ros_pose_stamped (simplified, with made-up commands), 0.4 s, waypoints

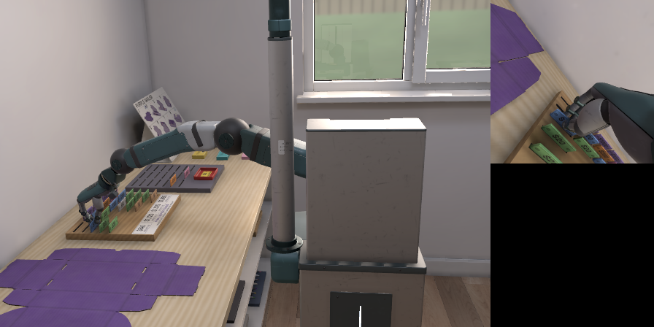R 224 781 52, 19 7 -98, -1 100 7, 0, tips 15 39 124, 24 53 126, 7 54 126. Base. Camera -1178 86 698, 94 14 -31, 14 -99 -4
pose: {position: {x: 0.2240, y: 0.7815, z: 0.0522}, orientation: {x: -0.002, y: 0.995, z: 0.036, w: 0.094}}
gripper: {position: 0.0000}
thumb: {thumb_x: 0.0150, thumb_y: 0.0392, thumb_z: 0.1245}
index: {index_x: 0.0242, index_y: 0.0531, index_z: 0.1258}
middle: {middle_x: 0.0069, middle_y: 0.0536, middle_z: 0.1256}
base: {forward: 0.0000, left: 0.0000, turn_left: 0.000}

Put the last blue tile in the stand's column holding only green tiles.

pose: {position: {x: 0.2239, y: 0.7811, z: 0.0476}, orientation: {x: -0.002, y: 0.995, z: 0.032, w: 0.095}}
thumb: {thumb_x: 0.0169, thumb_y: 0.0465, thumb_z: 0.1223}
index: {index_x: 0.0226, index_y: 0.0496, index_z: 0.1248}
middle: {middle_x: 0.0065, middle_y: 0.0503, middle_z: 0.1242}
base: {forward: 0.0005, left: 0.0000, turn_left: 0.000}
